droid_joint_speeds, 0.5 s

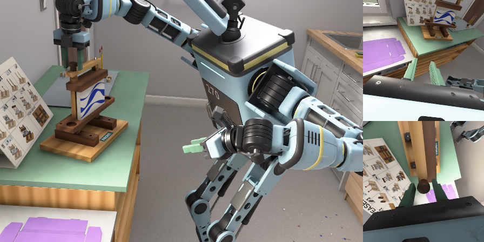R joints 145 18 -117 56 -57 94 159, 615 -190 331, 0 0 -100, -79 61 -1, 42. L joints 144 104 -115 130 126 -49 -45, 390 313 249, 43 -75 -49, -87 -50 0, 32. Torso joints 432. Base. Camera 830 1068 765, -42 -79 -45, -90 43 8

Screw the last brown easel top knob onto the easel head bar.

[0.05, -0.04, 0.03, -0.14, 0.02, 0.13, -0.10, 0.62, 0.00, 0.00, 0.00, 0.00, 0.00, 0.00, 0.00, 0.71, 0.000, 0.000, 0.000, 0.000]
